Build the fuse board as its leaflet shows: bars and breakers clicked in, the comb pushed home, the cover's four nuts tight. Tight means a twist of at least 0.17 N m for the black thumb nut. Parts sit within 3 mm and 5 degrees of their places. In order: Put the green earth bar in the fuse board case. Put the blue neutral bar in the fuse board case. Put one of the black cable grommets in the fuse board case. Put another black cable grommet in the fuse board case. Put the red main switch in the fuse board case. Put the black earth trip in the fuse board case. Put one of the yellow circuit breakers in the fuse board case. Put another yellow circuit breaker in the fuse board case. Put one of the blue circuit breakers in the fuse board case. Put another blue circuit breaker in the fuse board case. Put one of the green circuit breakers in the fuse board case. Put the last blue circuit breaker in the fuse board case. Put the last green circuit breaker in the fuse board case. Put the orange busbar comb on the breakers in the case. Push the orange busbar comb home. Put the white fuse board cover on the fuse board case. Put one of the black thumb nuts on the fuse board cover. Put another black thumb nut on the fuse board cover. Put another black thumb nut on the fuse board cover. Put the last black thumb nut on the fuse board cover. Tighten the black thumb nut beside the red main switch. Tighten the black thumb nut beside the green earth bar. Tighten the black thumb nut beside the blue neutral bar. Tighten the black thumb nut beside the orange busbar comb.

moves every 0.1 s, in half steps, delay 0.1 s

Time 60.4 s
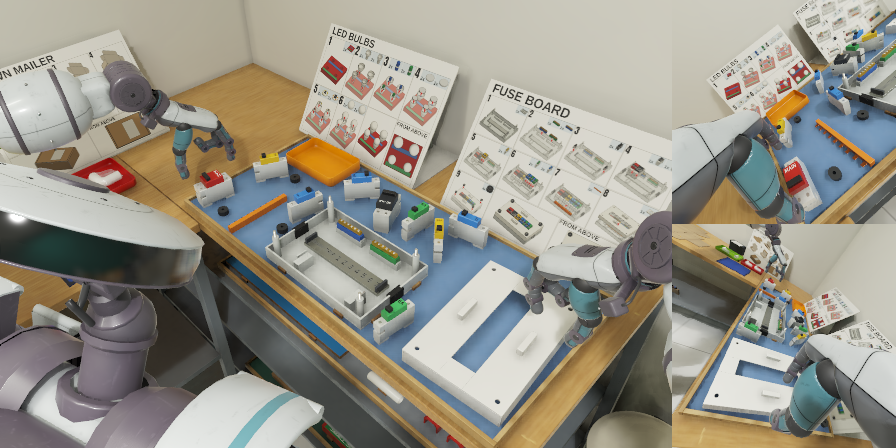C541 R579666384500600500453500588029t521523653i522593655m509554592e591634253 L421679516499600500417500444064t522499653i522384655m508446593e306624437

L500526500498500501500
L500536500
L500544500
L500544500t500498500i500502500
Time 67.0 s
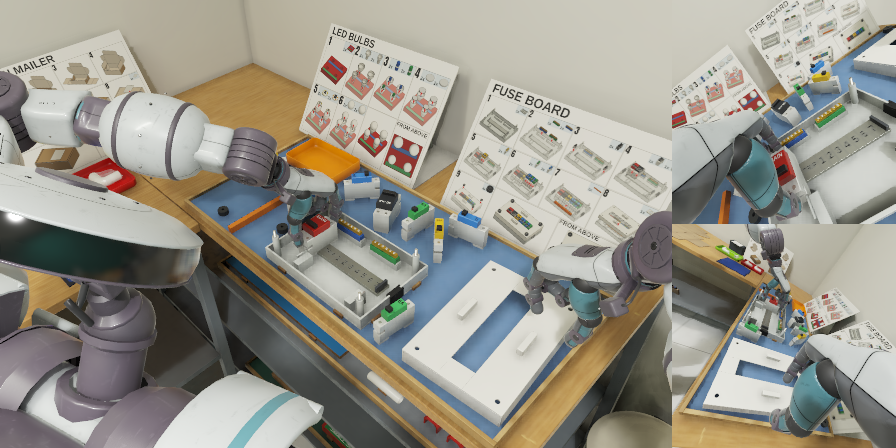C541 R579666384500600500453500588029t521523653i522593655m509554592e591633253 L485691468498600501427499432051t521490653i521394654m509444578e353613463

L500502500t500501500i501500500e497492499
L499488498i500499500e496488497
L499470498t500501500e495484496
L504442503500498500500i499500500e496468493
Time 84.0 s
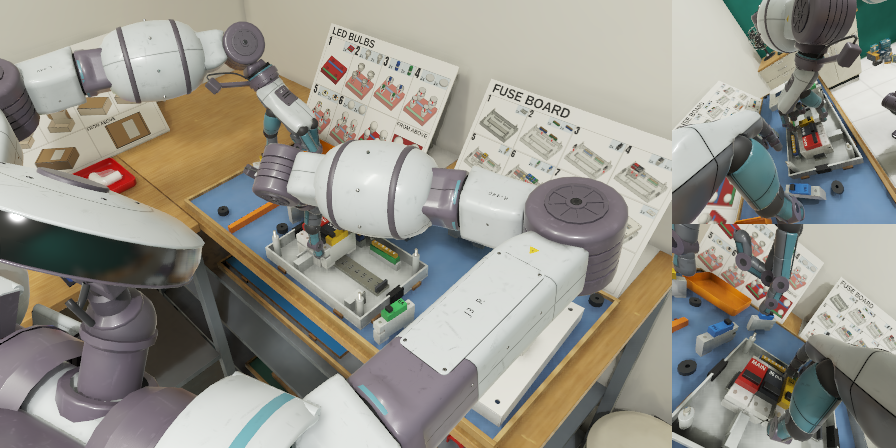C541 R496687456502600499573499568050t521511653i521607655m509556578e573621379 L475666493500600500414500551061t522498653i521387655m509446593e354607462

R500512500
R500508500
R500500500
R498498501
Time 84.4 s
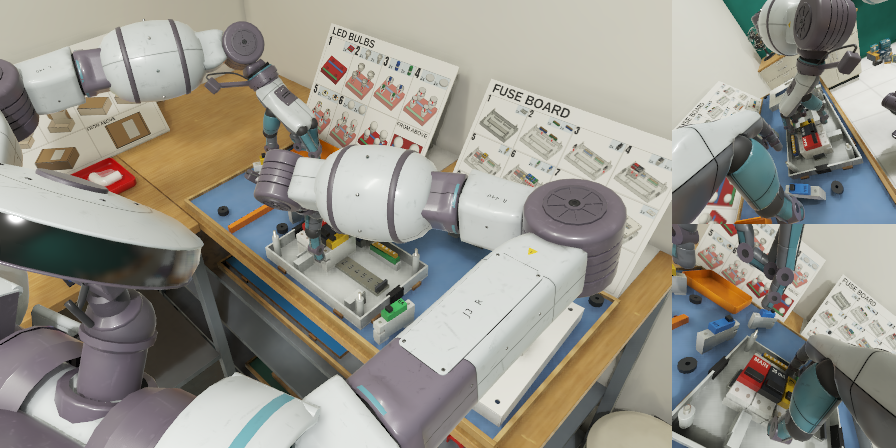C541 R496688457502600499573499568050t521511653i521607654m509556578e573621379 L475665492500600500414500551061t522498653i521387655m509446593e354607462

R497496499
hold
hold
R500502500 L493502513500494500500t499502500i500497500
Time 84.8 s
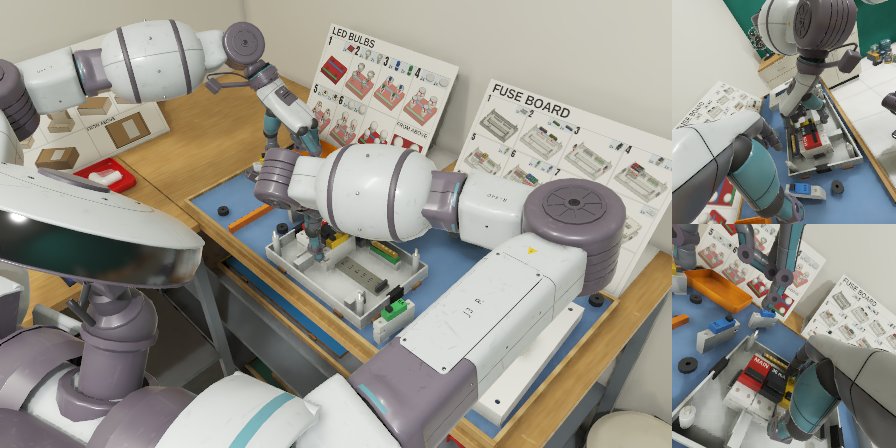C541 R496688457502600499573499568050t521511653i521607655m509556578e573621379 L475666493500600500414500551061t522498653i521387655m509446593e354607462

R500506500 L484508531500484500500
R499508498 L469514554500470500500t500501500e474504493
R500510500t500519498i502480499 L460520575502460499500e465500489
R500508500t500506500i501493500 L454524589502452499500e462502488
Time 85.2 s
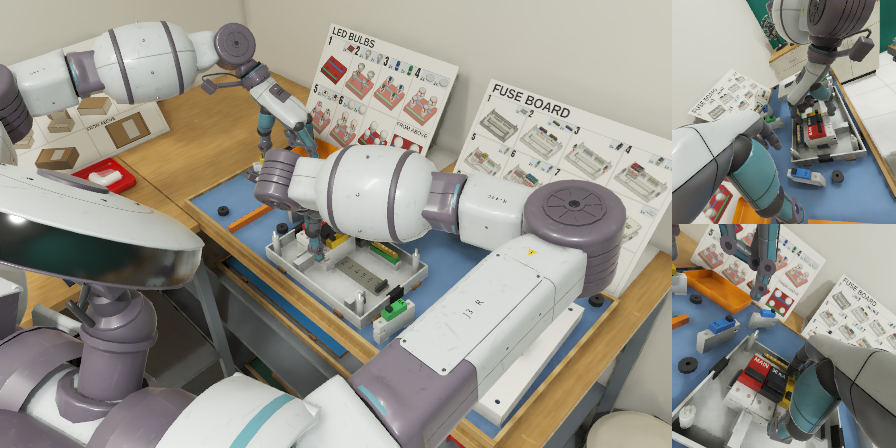C541 R496688457502600499573499568050t521511653i521607654m509556578e573622379 L471668501500600500407500537064t521499653i521385655m509446593e352608461

R499504498t500499500i500501500 L450524595502448499500e465502489
R503492496 L449526598502448499500e469500489
R508480494500496500500t500499500 L449526598503448501500e478500491
R526464480500490500500t500499500i500499500 L456526585503454501500e486500494
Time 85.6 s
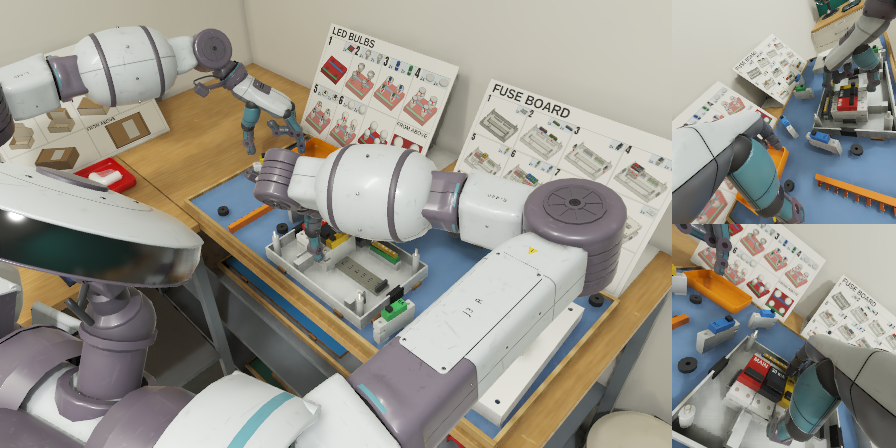C541 R496686456502600499573499569053t521509653i521610654m509556578e574620378 L458674524499600499400499496064t521499653i521385655m509446593e344608459

R547452465500486500500t500497500i500502500 L465526567503462501500e491498496
R567454447501478502500t500494500i500505500m500499505 L479524542503476501500
R580462437501472502500i500503500m500499507e574490372 L490518521504488500500
R588466430501470502500m500500507e574494354 L496510506
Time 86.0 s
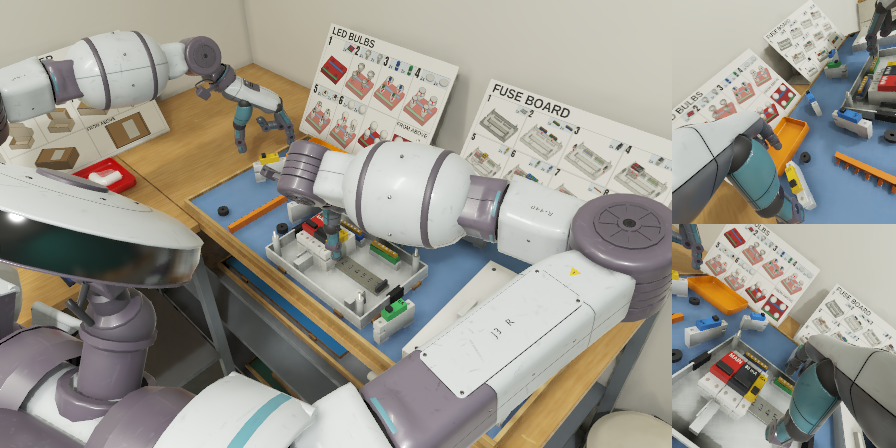C541 R509677446502600500561498579059t521504653i521613654m509555583e586617358 L453679534499600500403499476064t521499653i521385655m509446593e343609459

R590466429499470503500m500500507e564502344 L499502503502498499500
R588466430499470503500m500500506e553508340
R589466432499470503500m500499505e541516339 L500500500
R589466432499470503500m500499503e530518339
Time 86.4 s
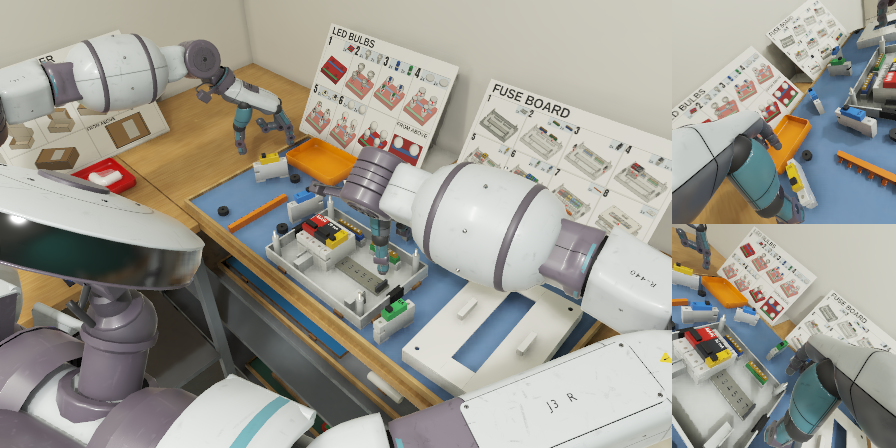C541 R528670431502600501542499591060t521503653i521612654m509555591e598618324 L453680534500600501403500475064t521499653i521385655m509446593e342609458

R589468432499472503500e517520345
R577478440499476503500m500500501e507520368
R563488452499480503500
R539498471498486501500
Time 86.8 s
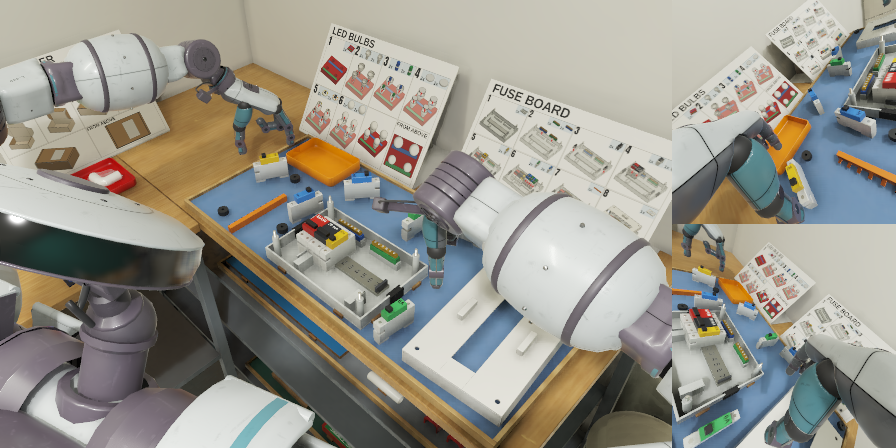C541 R545665418500600501524499597060t521503653i521612654m509554593e601623295 L453679534500600501403500476064t521499653i521385655m509446593e342609458

R522506486498492501500
hold
hold
R500500500
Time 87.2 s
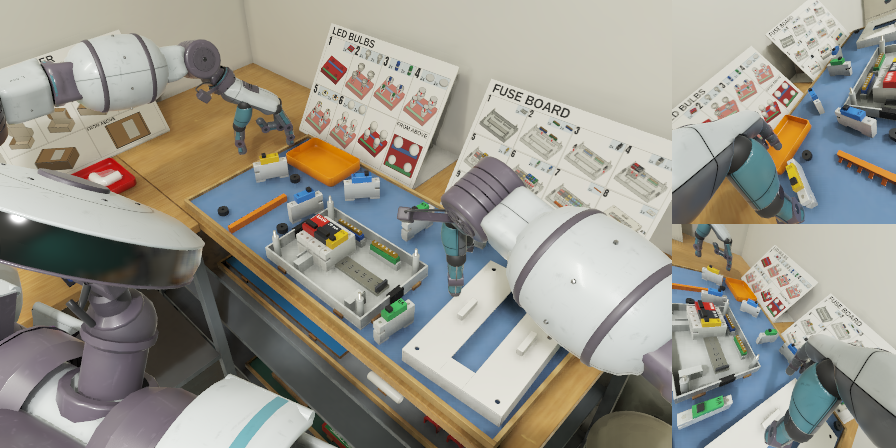C541 R548666417500600500520500598060t521503653i521612654m509554593e601624291 L453680534500600501403500476064t521499653i521385655m509446593e342609458

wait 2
L500506500
L501514502
L501526502
L501536502498498501500
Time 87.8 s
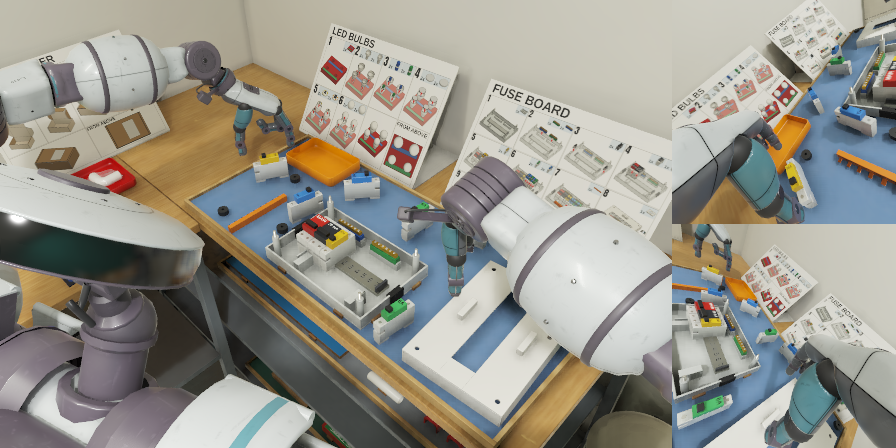C541 R548666416500600500521500598060t521503653i521612654m509554593e601624291 L453681534500600501403500476064t521499653i521385655m509446593e342610459

L501544502e507510505
L503544501t500499500i500501500
L502534499t500495500i500505500
L499524498t500492500i500508500
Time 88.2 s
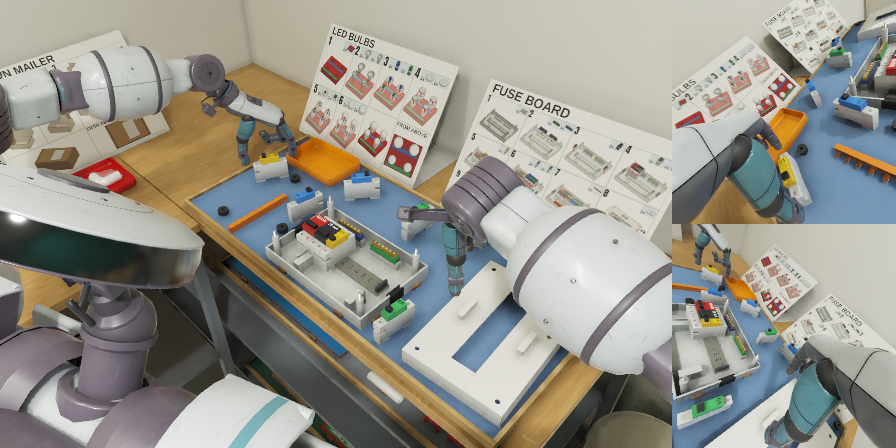C541 R548666416500600500521500598060t521503653i521612654m509554593e601624291 L453690534499600500403499475063t521499653i521385655m509446593e344613460

Lt500490500i500510500
Lt500499500i501500500
L500500500t500495500i501505500m500500499
Lt500486500i501515500m500500496
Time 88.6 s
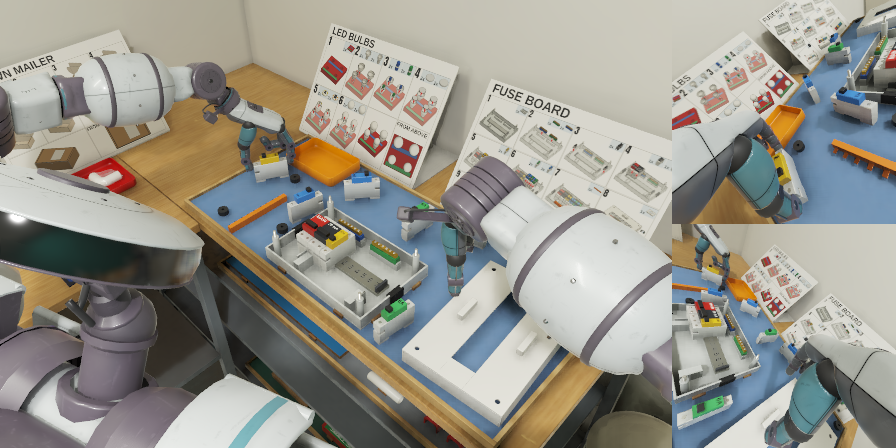C541 R548666416500600500521500598060t521503653i521612654m509554593e601624291 L453692534499600500403499475053t522492653i522392655m509446592e344614460

Lt501476499i502524499
Li502522499m500500496
Lt501474498i502524498m500500496
Lm500500496
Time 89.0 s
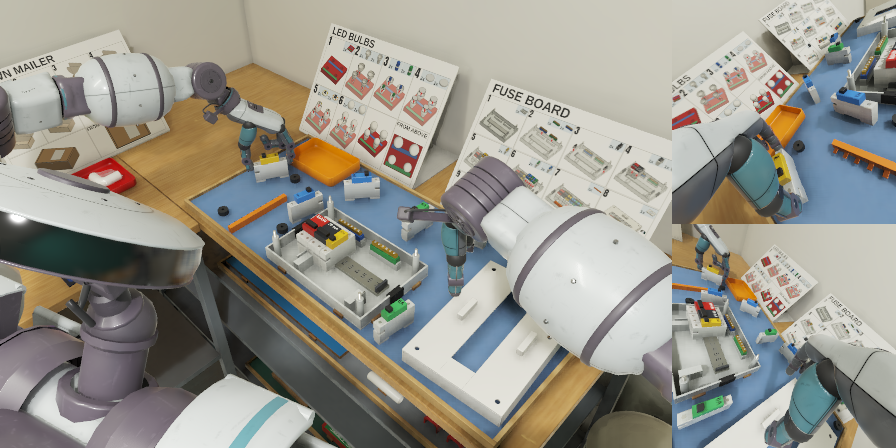C541 R548666416500600500521500598060t521503653i521612654m509554593e601624291 L453692534499600500403499475050t521490654i522394655m509445587e344614460

L500498500m500500496
L500490500m500500496
L500476500
L500456500m500500496e500478496
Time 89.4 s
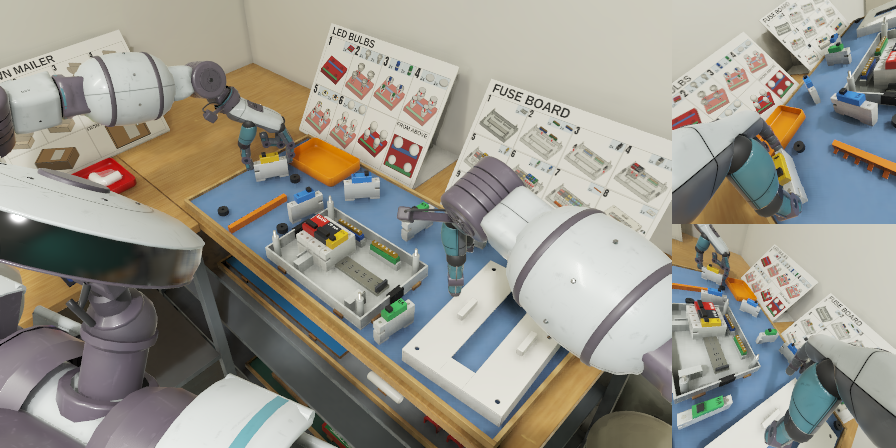C541 R548666417500600500521500598060t521503653i521612654m509554593e601624291 L453690534499600500403499475050t521490654i521394655m509445582e343613460

L500440500
L500430500
L500428500m500499499
L499428498e501470493
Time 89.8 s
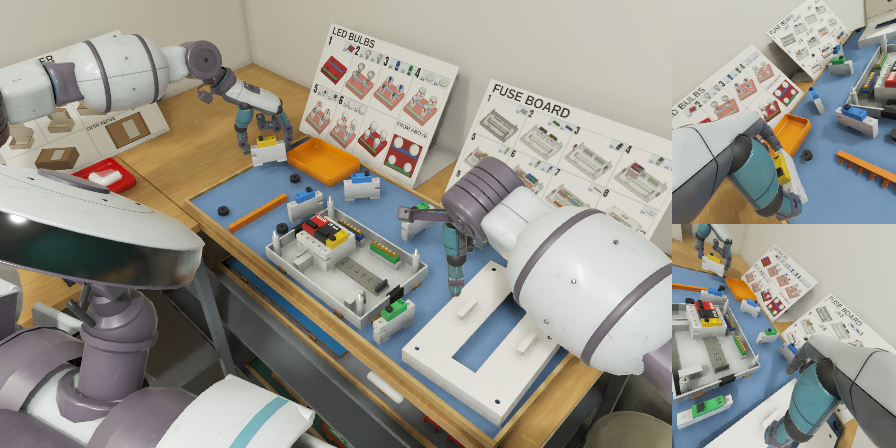C541 R548666416500600500521500598060t521503653i521612654m509554593e601624291 L453677534499600500403499475050t521490654i521394655m509445579e343608458

L504428494e499478494
L513440477500496500500e493490495
L523456457500492500500e489486492
L539474431501488502500e484492490
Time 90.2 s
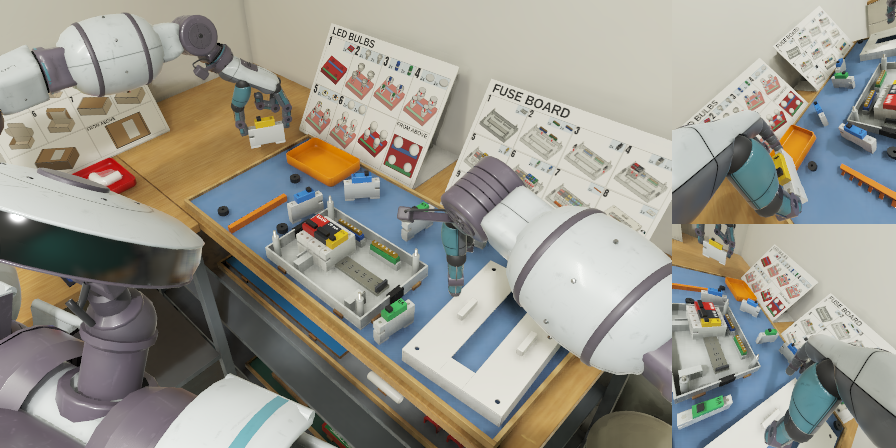C541 R548666417500600500521500598060t521503653i521612654m509554593e601624291 L456664530499600500404499472051t521490654i521394655m509444578e341604457

L552488408501484502500e486502494
L559498396500482500500e488500495
L560500393499482498500e495502498
L559500391500482500500e508496503
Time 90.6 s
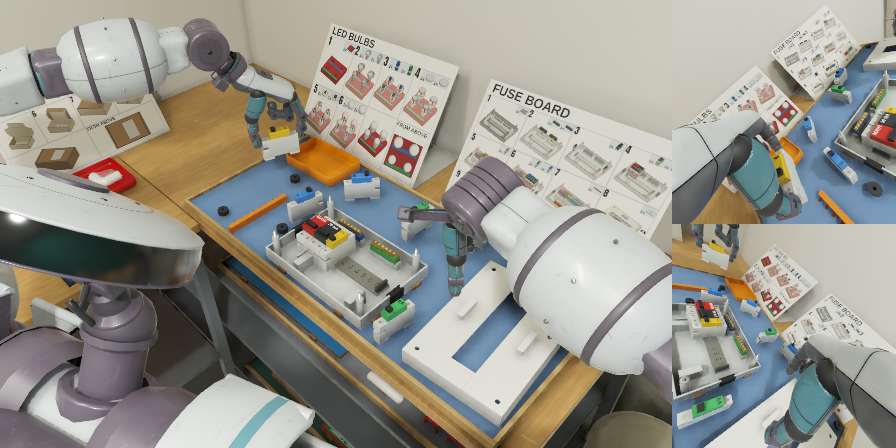C541 R548666416500600500521500598060t521503653i521612654m509554593e601624291 L466662512499600501408499461051t521490654i521394655m509444578e339604456

L557502392500482500500e517498507
L560498393499482498500e528496510
L560500393499482498500
L560500393500482500500
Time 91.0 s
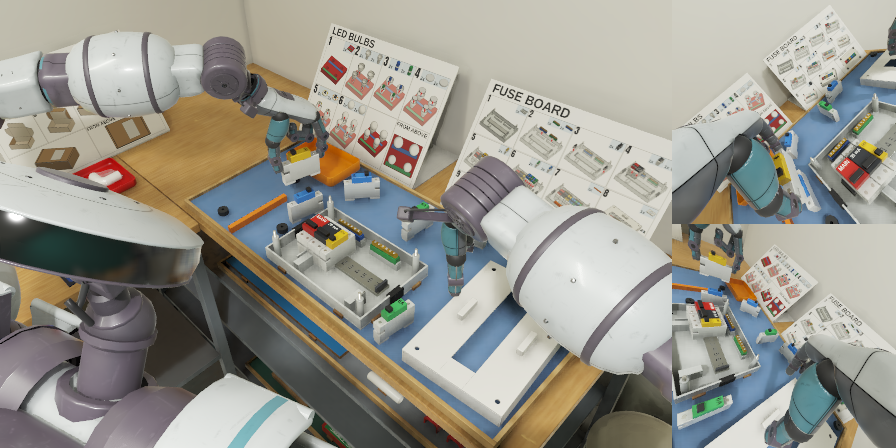C541 R548666416500600500521500598060t521503653i521612654m509554593e601624291 L479662489499600501414500449051t521490654i521394655m509444578e342604457

L560500393498482501500e563488517
L561500392498482501500e571490520
L559504396500482500500e580480515
L552510408500484500500e577472510
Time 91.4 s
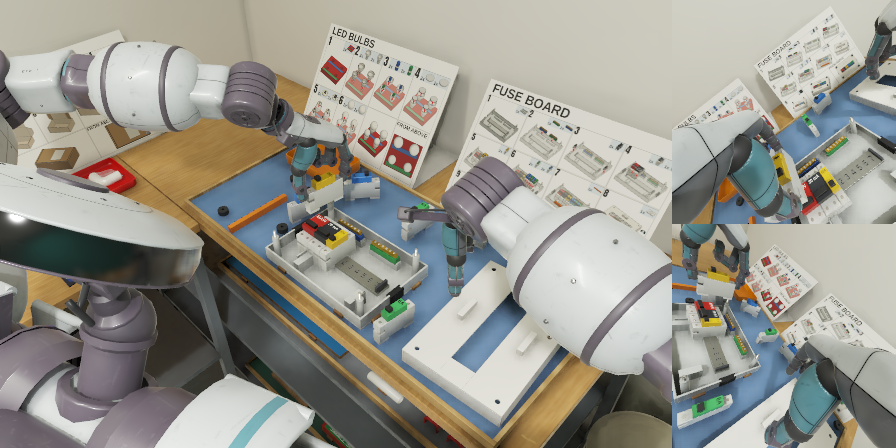C541 R548666417500600500521500598060t521503653i521612654m509554593e601624291 L493662463499600501423500436051t521490654i521394655m509444578e359599461

L540526425500488500500
L525544453500492500500
L511560478
L502568495e516526510
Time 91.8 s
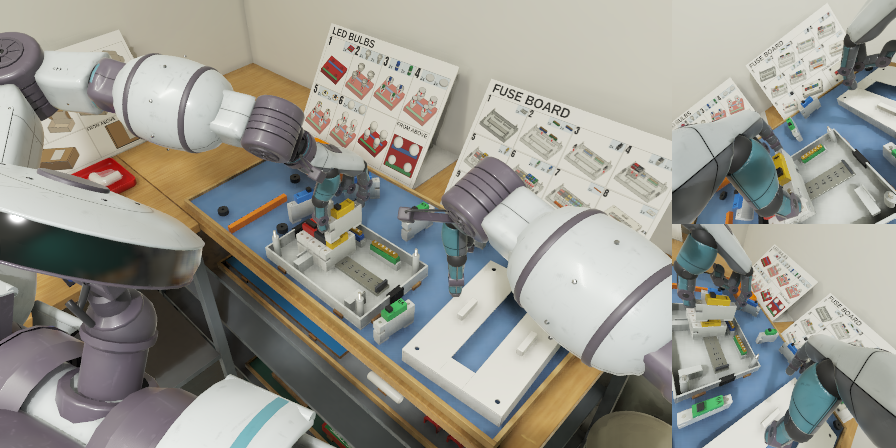C541 R548666416500600500521500598060t521503653i521612654m509554593e601624291 L500669452498600501427500431051t521490654i521394655m509444578e369598463

L500564500500500500500
L500550500
L500532500
L500516500
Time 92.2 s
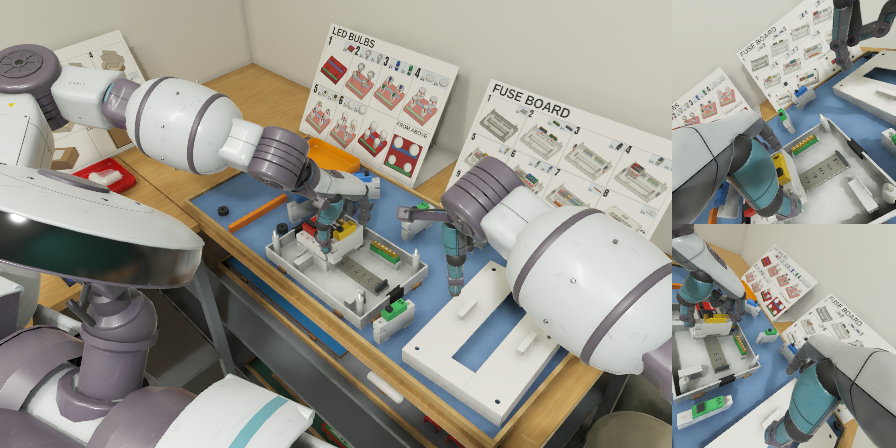C541 R548666416500600500521500598060t521503653i521612654m509554593e601624291 L500682452498600501427499431051t521490654i521394655m509444578e372604465

hold
hold
hold
L496500505
L493500508
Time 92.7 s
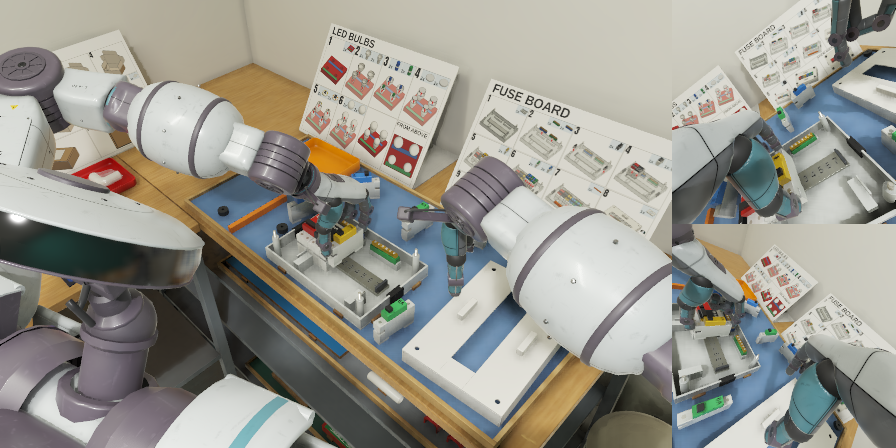C541 R548666416500600500521500598060t521503653i521612654m509554593e601624291 L500683452498600501427499431051t521490654i521394655m509444578e372605465

L494504505
L498510501
L500520500
L500528500
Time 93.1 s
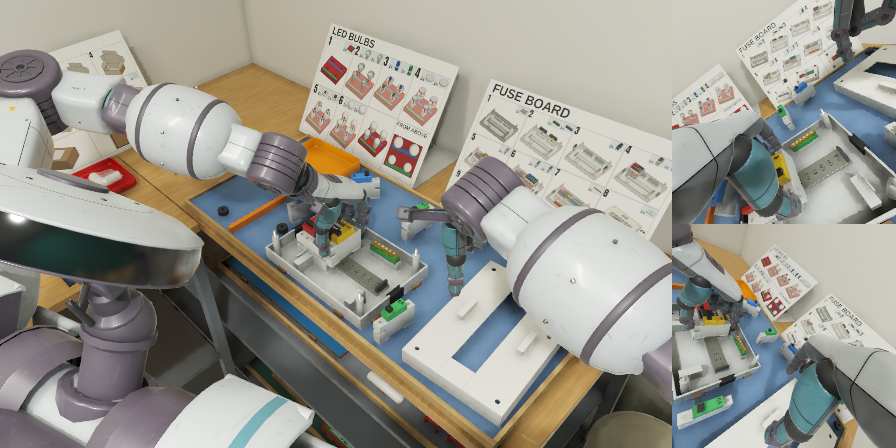C541 R548666416500600500521500598060t521503653i521612654m509554593e601624291 L499684453498600501427499431051t521490654i521394655m509444578e371606465

L500532500e506512504
L500530500
L502520499
L500514500
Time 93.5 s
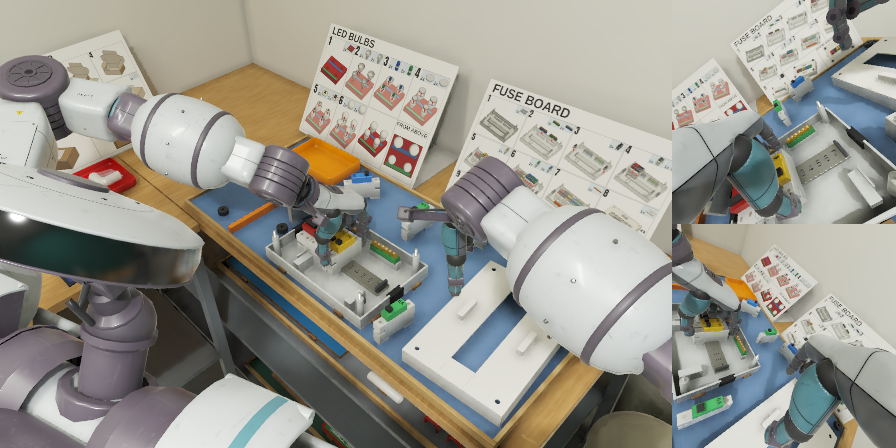C541 R548666416500600500521500598060t521503653i521612654m509554593e601624291 L499690453498600501427500431051t521490654i521394655m509444578e372609466

L500506500t503475498
L498500501
L500498500
L500496500
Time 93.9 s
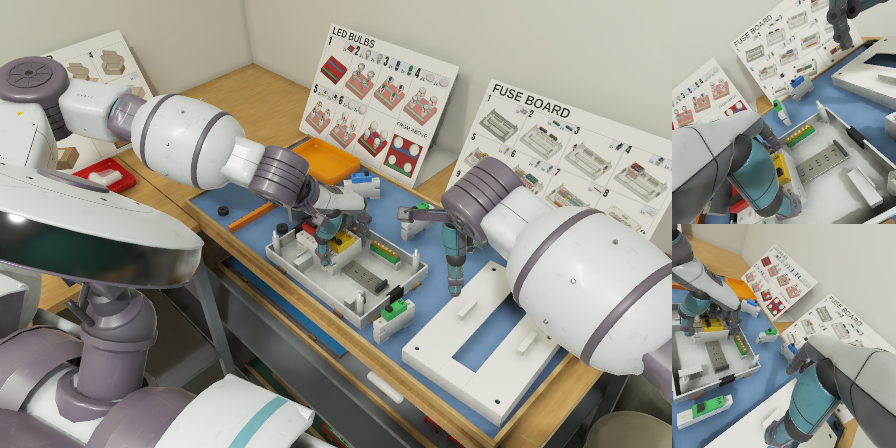C541 R548666417500600500521500598060t521503653i521612654m509554593e601624291 L499690453498600501427499431051t521490654i521394655m509444578e371609466

hold
L500496500
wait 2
R503502510500512500500t500497500i500503500 L500502500
R506502521500526500500 L500506500
R511506539500542500500 L500510500
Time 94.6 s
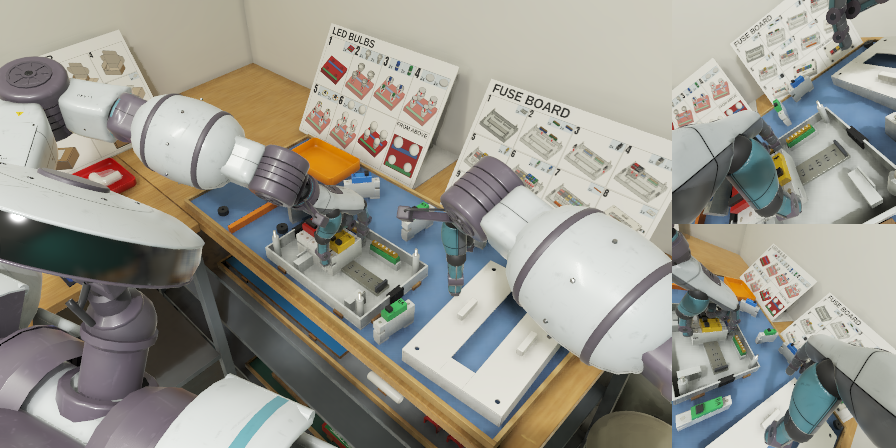C541 R548666418500600500527500596062t521502653i521614654m509554593e601623295 L499690453498600501427500431051t521490654i521394655m509444578e371610466

R518510556499558498500 Lt502481499i502518499
R520512566499570498500e494474615 L500508500t501494500i501506500
R521512572499576498500e487472628 L500504500t500501500i500499500
R521510572501578497500e477476635 L498492501
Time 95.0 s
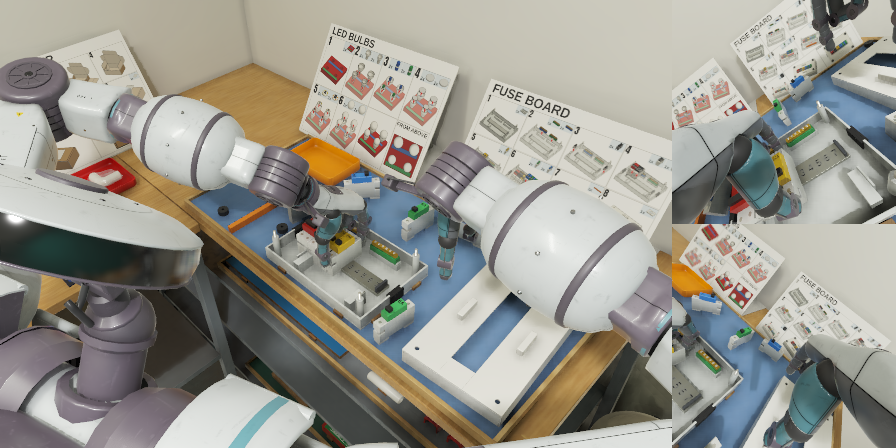C541 R552668430499600500565501576064t521500653i521615654m509554593e600619317 L499690453498600501427499431052t521491653i522394655m509444578e372609466

R521512572500578496500e471484636 L497476504t500501500
R521508572500578496500e465484633 L491454514499506498500i500499500e474472489
R519508571498578496500e455470627 L482440530499514498500t500502500i500497500
R519508571498578496500e442438620 L468438552500522500500t500504500i500495500m500501505
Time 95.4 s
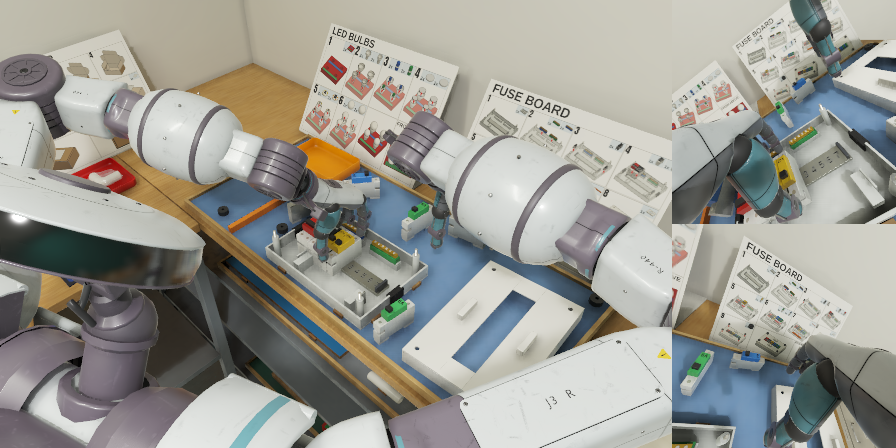C541 R557670445498600501596502528064t521500653i521615654m509554593e593615343 L498684455499600501425500434054t521493653i521392655m509444578e366605464

R519510571498578496500e427414616 L456446572500530500500m500502509
R521508572498578496500e420420611 L447454586499536498500m500502509
R520506570500576496500e414438609 L446456591498540496500m500500508
R520512562501568497500e424464593 L446458593497540499500m500499505
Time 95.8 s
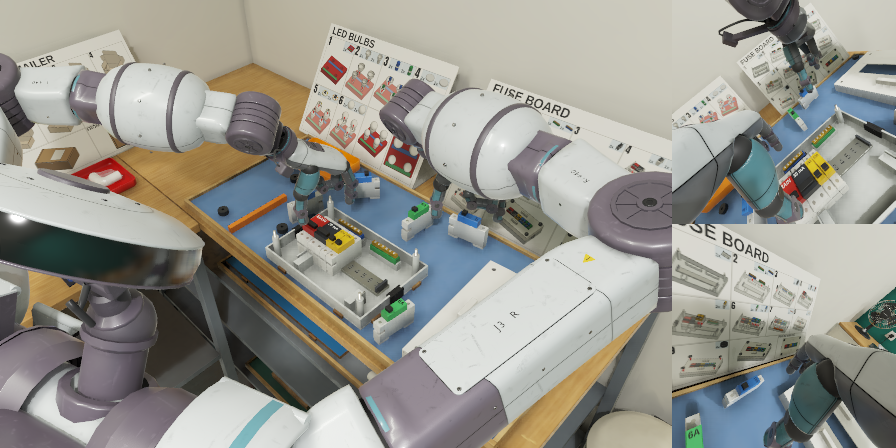C541 R561672460499600500596501471064t521500653i521615654m509554593e577600367 L488673471499600501412500453059t521496653i521388655m509447588e349606460

R518518552501556497500e434480577 L447460590497538499500m500499503
R513518534499538498500e455496552 L455468579499534498500
R506514517499520498500 L465482563500528500500m500500501
R503508505 L477496539500518500500
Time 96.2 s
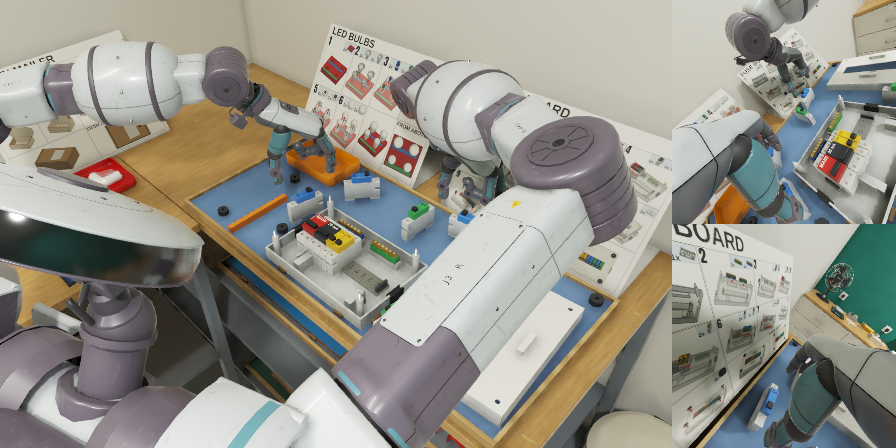C541 R564676469500600500579500439064t521500653i521615654m509554593e567599379 L477665489500600500402500478060t521497653i521387655m509446592e341611458

R503502501 L489504519500508500500
L495504507
hold
hold
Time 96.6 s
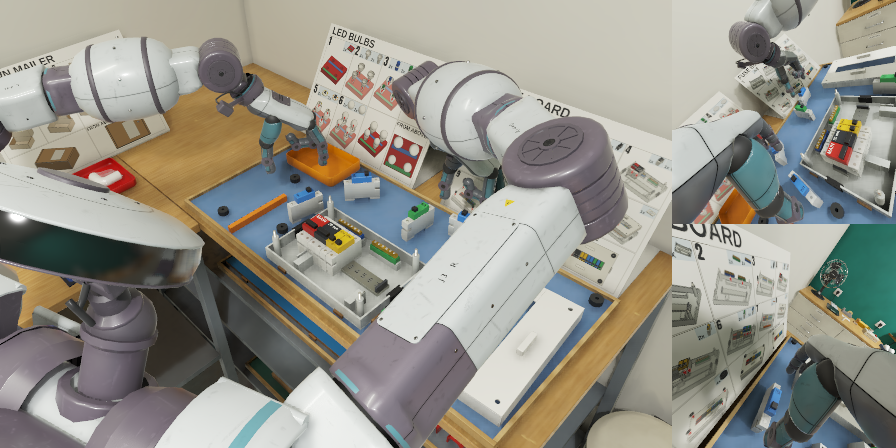C541 R564676470500600500578500438064t521500653i521615654m509554593e567599379 L475666492500600500401500484060t521497653i521387655m509446593e341612458

hold
R500506500
R500514500
R500526500
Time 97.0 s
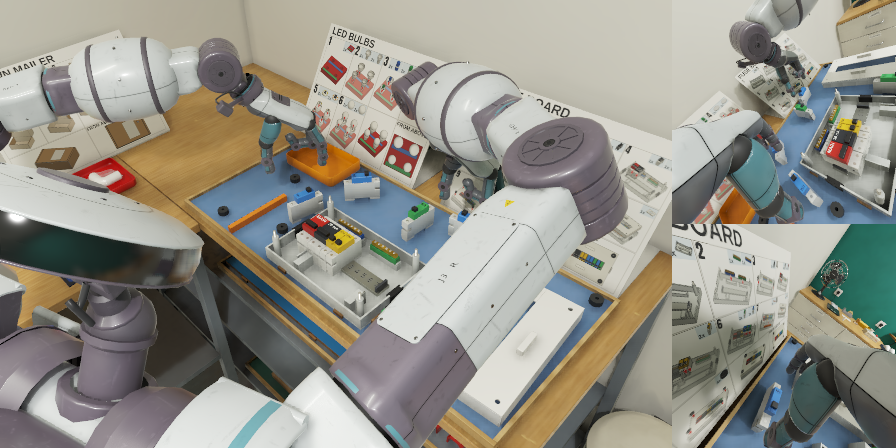C541 R564677470500600501578500438064t521500653i521615654m509554593e567599379 L475666493500600500401500484060t521497653i521387655m509446593e341612458

R502538499
R502544499
R500544500t500502500i500498500
R500534500t500505500i500494500e500512504
